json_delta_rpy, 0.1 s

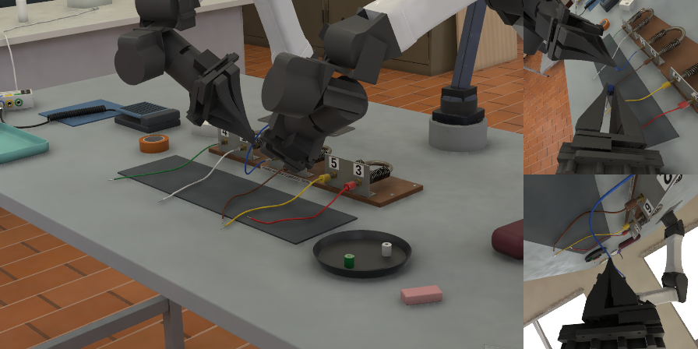R 404 -119 913, -16 83 -54, -93 5 36, 0. L 427 -38 959, -15 -85 -50, -63 48 -61, 11. Camera 1302 758 1293, -68 -65 -33, -68 73 -4

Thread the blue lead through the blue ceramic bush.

{"right": {"position": {"x": -0.7, "y": 0.2, "z": 0.5}, "rotation": {"roll": -0.2, "pitch": 1.0, "yaw": -0.7}}, "left": {"position": {"x": 0.3, "y": -0.3, "z": 0.1}, "rotation": {"roll": -0.1, "pitch": -0.1, "yaw": 0.0}, "grip": 0.10}}
